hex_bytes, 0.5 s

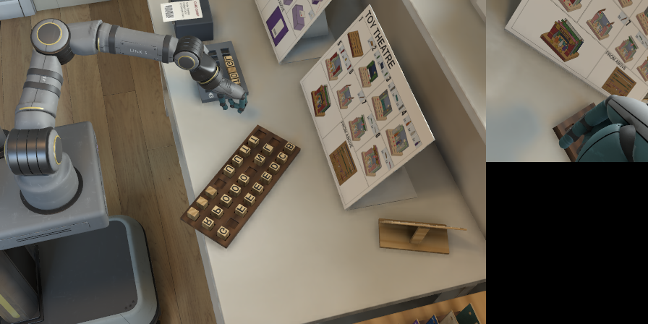R 10 1194 940, 0 100 1, 97 0 -25, 15, tips 12 21 104, 13 59 105, 5 36 62. Base. Camera 1255, 3 84 54, 100 -3 0

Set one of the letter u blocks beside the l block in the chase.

3699CF8577F97F7B00D0A800800800800800800800800800800800800
